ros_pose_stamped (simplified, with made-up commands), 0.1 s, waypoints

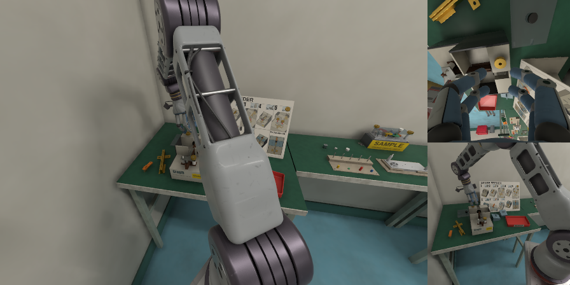R 789 -326 974, -26 -12 -96, 39 -92 1, 40, tips 19 -28 146, 18 28 146, -18 25 146, -18 -26 146. Base. Head -50 37. Camera 270 123 1388, 51 -62 -60, -77 -64 0
pose: {position: {x: 0.7889, y: -0.3259, z: 0.9740}, orientation: {x: 0.970, y: 0.194, z: -0.141, w: 0.033}}
gripper: {position: 0.0397}
thumb: {thumb_x: 0.0187, thumb_y: -0.0281, thumb_z: 0.1462}
index: {index_x: 0.0184, index_y: 0.0276, index_z: 0.1461}
middle: {middle_x: -0.0184, middle_y: 0.0255, middle_z: 0.1458}
ring: {ring_x: -0.0184, ring_y: -0.0256, ring_z: 0.1458}
base: {forward: 0.0000, left: 0.0000, turn_left: 0.000}
head: {pan: -0.881, tilt: 0.642}

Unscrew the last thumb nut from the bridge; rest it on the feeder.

pose: {position: {x: 0.7661, y: -0.3024, z: 0.9803}, orientation: {x: 0.983, y: -0.117, z: -0.144, w: -0.012}}
gripper: {position: 0.0395}
thumb: {thumb_x: 0.0187, thumb_y: -0.0282, thumb_z: 0.1461}
index: {index_x: 0.0184, index_y: 0.0289, index_z: 0.1458}
middle: {middle_x: -0.0184, middle_y: 0.0271, middle_z: 0.1462}
ring: {ring_x: -0.0184, ring_y: -0.0269, ring_z: 0.1460}
base: {forward: -0.0001, left: 0.0001, turn_left: 0.000}
head: {pan: -0.865, tilt: 0.644}
